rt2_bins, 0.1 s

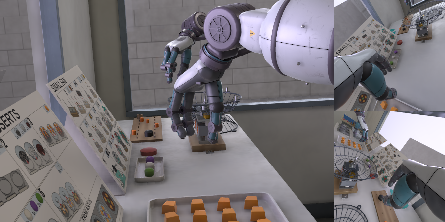R 759 -254 186, 18 26 -95, 52 79 32, 19, tips 21 31 153, 23 85 154, 9 54 93. L 693 322 146, 1 0 -100, -71 71 -1, 55, tips 21 -20 153, 33 -95 155, 9 -96 154. Base. Camera 707 1263 386, 5 -98 -20, -100 -4 -5

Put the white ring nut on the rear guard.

0 129 128 128 128 128 127 215 128 128 128 128 128 128 128 128 128 125 146 125 128 128 126 143 128 128 128 128 128 128 128 128 128 128 128 128
